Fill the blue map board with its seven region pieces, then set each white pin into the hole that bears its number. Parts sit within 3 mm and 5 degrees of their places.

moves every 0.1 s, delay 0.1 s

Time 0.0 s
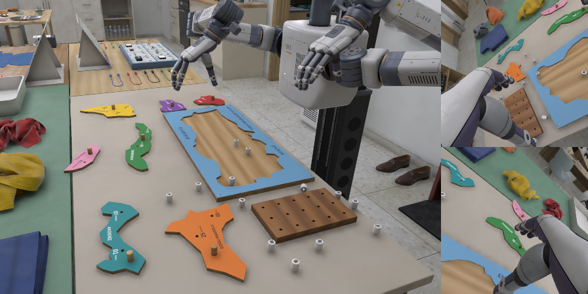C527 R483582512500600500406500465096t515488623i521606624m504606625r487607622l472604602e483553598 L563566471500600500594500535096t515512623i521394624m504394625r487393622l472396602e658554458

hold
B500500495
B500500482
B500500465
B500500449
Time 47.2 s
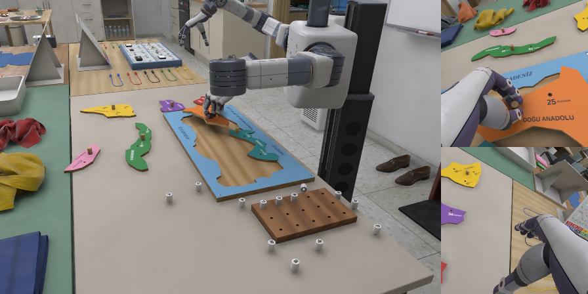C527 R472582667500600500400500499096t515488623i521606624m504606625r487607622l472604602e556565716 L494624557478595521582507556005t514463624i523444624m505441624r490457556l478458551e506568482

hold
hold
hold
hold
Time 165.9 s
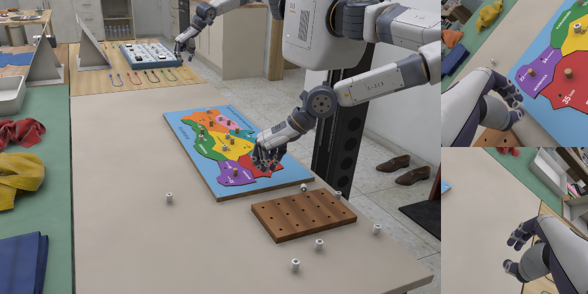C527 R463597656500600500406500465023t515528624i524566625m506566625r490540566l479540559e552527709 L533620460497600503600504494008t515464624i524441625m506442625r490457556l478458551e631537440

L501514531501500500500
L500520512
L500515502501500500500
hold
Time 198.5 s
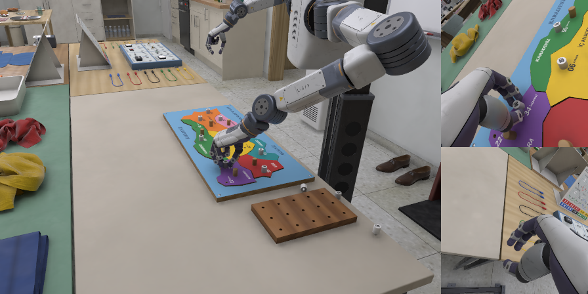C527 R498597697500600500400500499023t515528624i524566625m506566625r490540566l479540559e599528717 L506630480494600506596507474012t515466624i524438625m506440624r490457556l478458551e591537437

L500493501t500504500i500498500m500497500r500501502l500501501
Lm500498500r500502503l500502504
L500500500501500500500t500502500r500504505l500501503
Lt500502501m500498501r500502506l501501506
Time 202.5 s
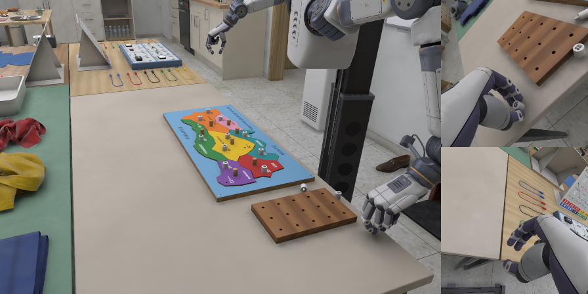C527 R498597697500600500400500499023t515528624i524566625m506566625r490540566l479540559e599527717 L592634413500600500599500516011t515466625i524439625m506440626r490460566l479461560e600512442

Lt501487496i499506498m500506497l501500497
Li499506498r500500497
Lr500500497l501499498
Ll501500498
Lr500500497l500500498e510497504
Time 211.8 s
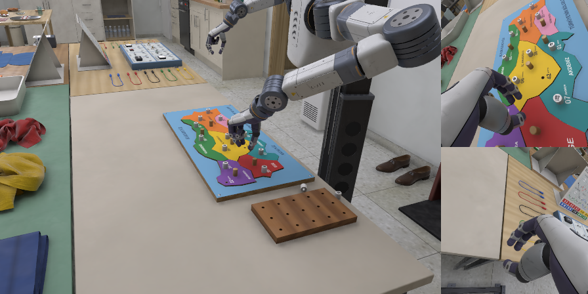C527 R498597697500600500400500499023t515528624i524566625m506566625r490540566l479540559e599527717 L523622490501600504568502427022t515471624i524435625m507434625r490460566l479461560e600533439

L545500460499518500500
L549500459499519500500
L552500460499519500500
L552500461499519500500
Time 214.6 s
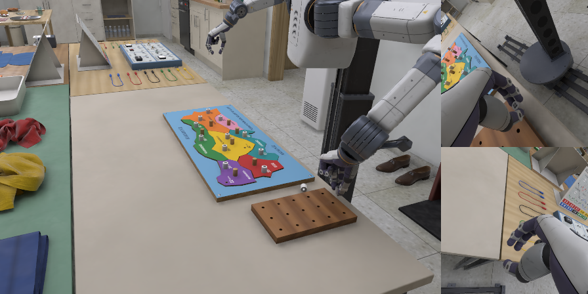C527 R498597697500600500400500499023t515528624i524566625m506566625r490540566l479540559e599526717 L579628446500600500505500400009t515465624i524441625m507440625r490460561l479461555e630530452

L455483509500481501500t500494498r500499497l500499498
L443494510501476501500t500492498l500500498
L437500511501474501500t501491498i499505499m500505499l500499498
L436500512500474501500t501490497m500505498r499499499
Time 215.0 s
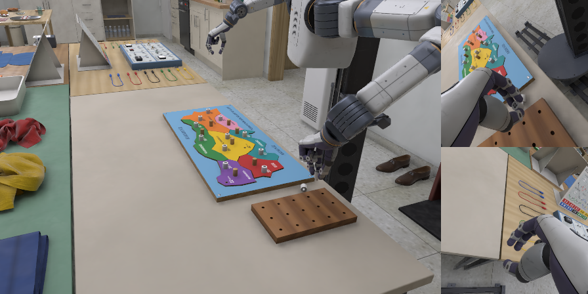C527 R498597697500600500400500499023t515528624i524566625m506566625r490540566l479540559e599526717 L561620450500600500530500405009t515465623i523441625m506440625r491459558l479460553e628529451

L438500512500474501500l500499499
L438500512500474502500t501489496i499506498m500506497r499499499
L438500512500474502500t501489497r500498499
L438501511500474502500
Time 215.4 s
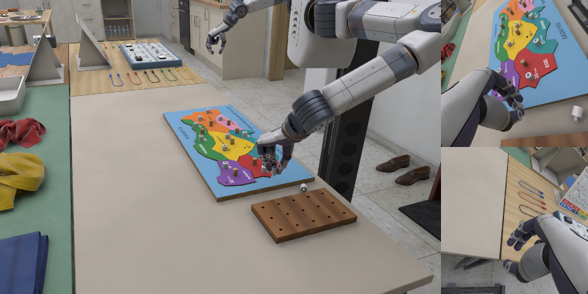C527 R498597697500600500400500499023t515528624i524566625m506566625r490540566l479540559e599526717 L535620455499600500564501423008t516464624i523441625m506441625r490458557l478459551e617531444

L443503510499476501500
L451506510499479501500e463502489
L469513507500487502500e472505493
L488518503500495502500
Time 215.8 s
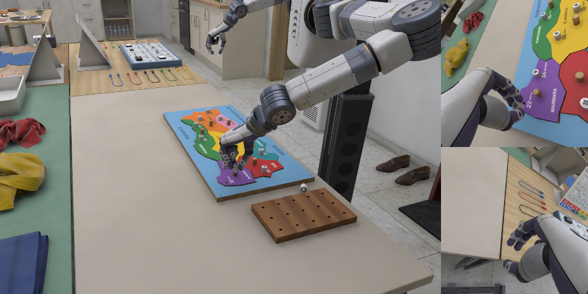C527 R497597697500600500400500499023t515528624i524566625m506566625r490540566l479540559e599527717 L510621460499600499587501450008t516464624i523442625m506441625r490457556l478459551e600530438

L498514500t500490497i499505498m500506498
Lt500494498i500503499m500504499
hold
Lt500494498
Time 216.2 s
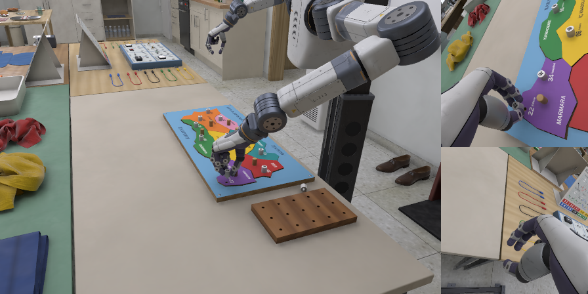C527 R498597697500600500400500499023t515528624i524566625m506566625r490540566l479540559e599527717 L507626461497600500589502454008t515464624i524442625m506441625r490457556l478459551e595532437

L500501500
L499503499501500499500
L498506499
L498507499
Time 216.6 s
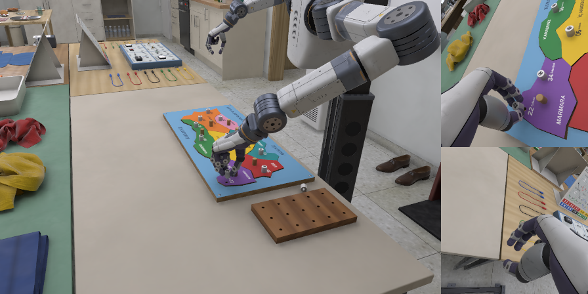C527 R498597697500600500400500499023t515528624i524566625m506566625r490540566l479540559e599527717 L507627461498600500589502454009t515465624i524442625m506441625r490457556l478459551e594532437

L499506500501500500500
L500507500
L500508500
L500505500
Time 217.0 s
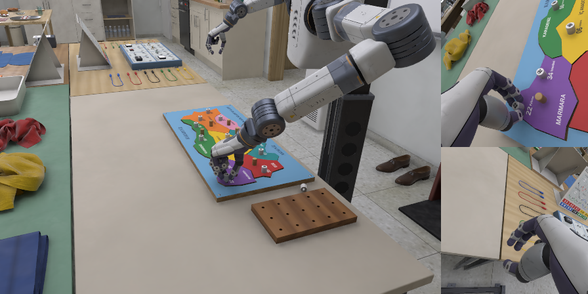C527 R498597697500600500400500499023t515528624i524566625m506566625r490540566l479540559e599527717 L507630461498600501589502454009t515465624i524442625m506441625r490457556l478459551e592533437

hold
hold
Lt500495499i499502500m500503499
L500499500t500498500i500501500m500501500
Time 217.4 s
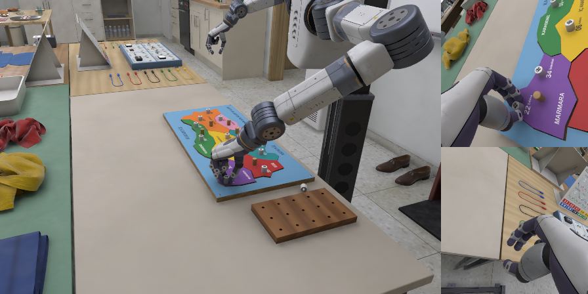C527 R498597697500600500400500499023t515528624i524566625m506566625r490540566l479540559e599527717 L507631461498600501589502454009t515465624i524442625m506441625r490457556l478459551e592533437

Lt500501500i500499500m500499500
L500498500t500503500i500497500m500497500
L500494500t500505500i500494500m500495500
L500490500t500506500i500494500m500494500r500502504l500500503
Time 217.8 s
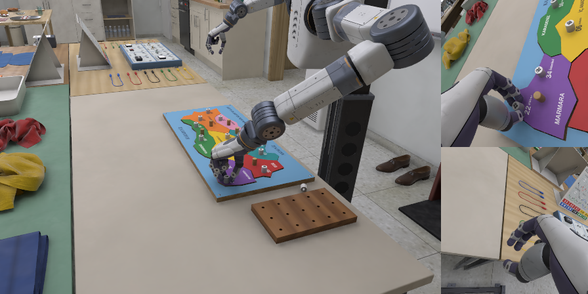C527 R498597697500600500400500499023t515528624i524566625m506566625r490540566l479540559e599527717 L507631461498600501589502454012t515466624i524440625m506439626r490457556l478459551e592533437

L501492499m500496500r500501503l500501503
Lr500502507l501502506
Lr500500504l500501503
Lr500500504l500500503
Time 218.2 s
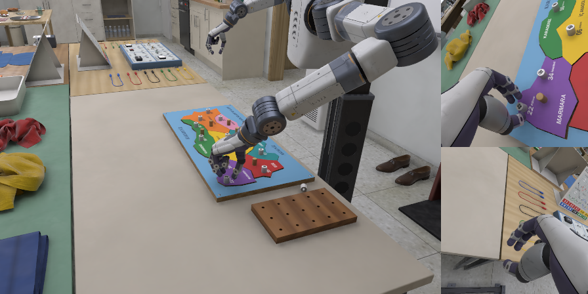C527 R498597697500600500400500499023t515528624i524566625m506566625r490540566l479540559e599527717 L507628461498600501589502454023t515472624i524435625m506434626r490458560l478460554e594532437

L499498501r500500502l500500502
L499486501r500500502
L500472500r500500502
L501467500r500500502l500500501
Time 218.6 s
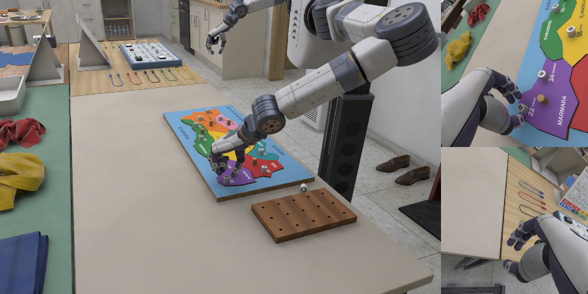C527 R497597697500600500400500499023t515528624i524566625m506566625r490540566l479540559e599527717 L506625461498600501589502454023t515472624i524434625m506434626r490459564l478460558e595532437

L501470500r500501501
L500482500r500501501
Ll501501501
hold
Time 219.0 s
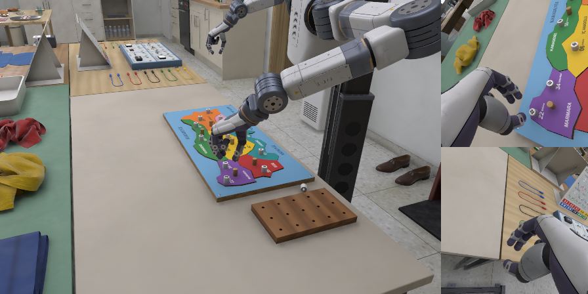C527 R498597697500600500400500499023t515528624i524566625m506566625r490540566l479540559e599527717 L507614461498600501589502454023t515472624i524434625m506434626r490459566l478460559e600529439

hold
hold
Lt500504501i499494502m500504497
Lt499516502i497481503m499516486
Lt500530501i495469501m499523467
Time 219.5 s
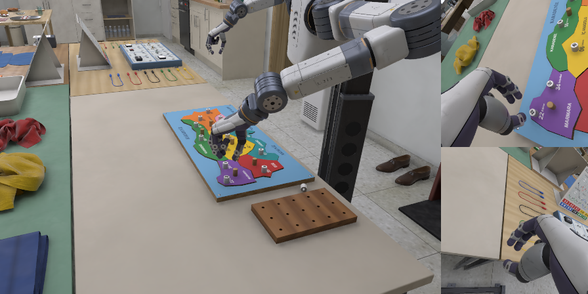C527 R498597697500600500400500499023t515528624i524566625m506566625r490540566l479540559e599527717 L507614461498600501589502454024t515473625i524433626m506434625r490460566l479461560e600529439

Lt500534498i495468497m500517461
Lt500526496i494478495m501506465
Lt500514497
Lm500500491
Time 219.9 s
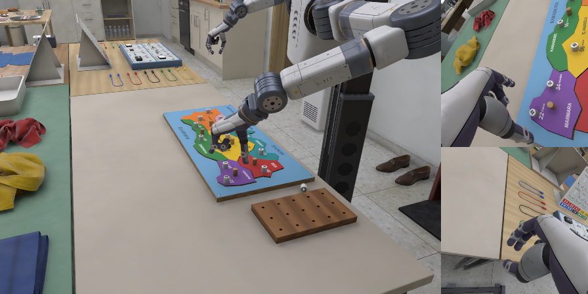C527 R498597697500600500400500499023t515528624i524566625m506566625r490540566l479540559e599527717 L507614461498600501589502454065t515507624i518398625m506456584r490460566l479461560e600529439

Li499497499m500501497
hold
L506501500500499500500t500489502i499512501
L518502499500497500500t500484501i499512501e517498505
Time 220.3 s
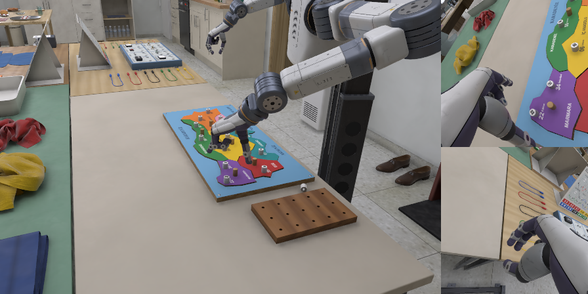C527 R498597697500600500400500499023t515528624i524566625m506566625r490540566l479540559e599527717 L507614461498600501589502454071t515512623i516396624m506456575r490460566l479461560e600529439

L533504499500494499500t500485501i500513501
L546506499499493499500t500490500i500510500
L554508499499492500500t500488500i500511500
L556508499500491500500t500487500i500510500
